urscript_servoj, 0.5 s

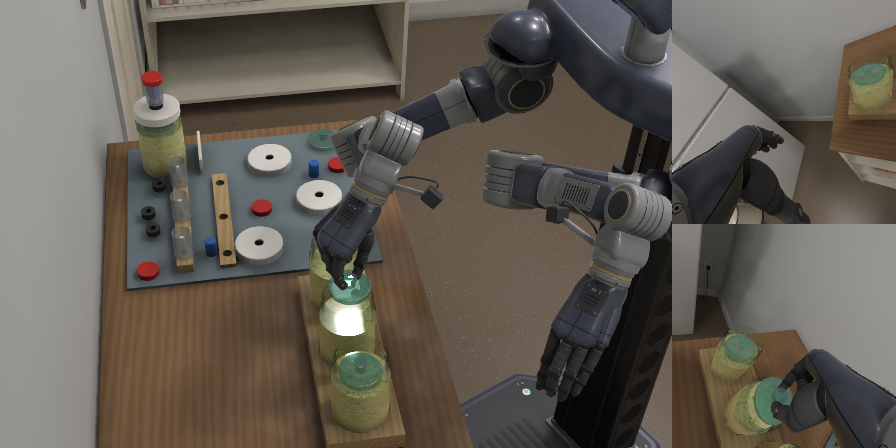R joints 22 67 -53 101 41 -102 38, 519 -75 1068, 0 0 -100, 98 22 0, 7, tips 15 30 124, 16 59 125, 7 45 62, -10 43 55, -22 42 51. L joints -60 80 57 138 -77 -97 -50, 355 238 1083, 0 0 -100, -94 -34 0, 96, tips 15 12 123, 21 -106 124, 4 -106 125, -13 -107 122, -28 -104 102. Torso joints 592. Base. Camera 1108 816 2158, -40 -62 -67, -84 54 0
servoj([0.3914, 1.1674, -0.9197, 1.7703, 0.7108, -1.7797, 0.6707]) # right
rq_move(238) # right
set_thumb([0.015, 0.030, 0.124]) # right
set_index([0.016, 0.059, 0.125]) # right
set_middle([0.007, 0.045, 0.062]) # right
set_ring([-0.010, 0.043, 0.055]) # right
set_little([-0.022, 0.042, 0.051]) # right
servoj([-1.0390, 1.4016, 0.9949, 2.4027, -1.3486, -1.6961, -0.8746]) # left
rq_move(0) # left
set_thumb([0.015, 0.012, 0.123]) # left
set_index([0.021, -0.106, 0.124]) # left
set_middle([0.004, -0.106, 0.125]) # left
set_ring([-0.013, -0.107, 0.122]) # left
set_little([-0.028, -0.104, 0.102]) # left
set_torso([0.592])
set_base([0.000, 0.000, 0.0000])

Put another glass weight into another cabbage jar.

servoj([0.4006, 1.1496, -0.9283, 1.7779, 0.6998, -1.7677, 0.6664]) # right
rq_move(255) # right
set_thumb([0.017, 0.041, 0.121]) # right
set_index([0.017, 0.049, 0.122]) # right
set_ring([-0.010, 0.044, 0.055]) # right
set_base([0.000, 0.000, 0.0002])
